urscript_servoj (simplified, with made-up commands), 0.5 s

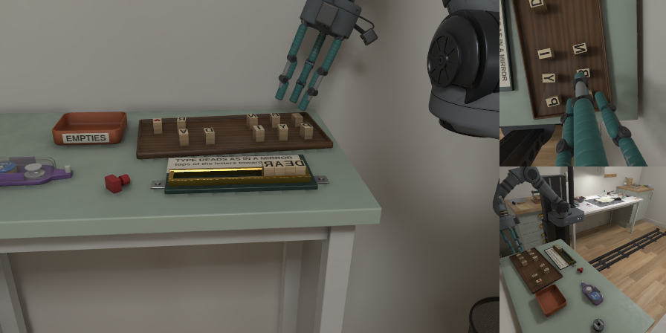R joints 36 49 33 92 7 70 -158, 325 -471 63, 37 6 -93, 59 -78 18, 41. Torso joints 695. Camera 516 408 342, -11 -89 -43, -99 11 2
servoj([0.6350, 0.8638, 0.5823, 1.6068, 0.1140, 1.2226, -2.7654])
rq_move(174)
set_torso([0.695])

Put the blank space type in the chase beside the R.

servoj([0.6406, 0.8618, 0.6046, 1.5987, 0.1226, 1.2088, -2.7726])
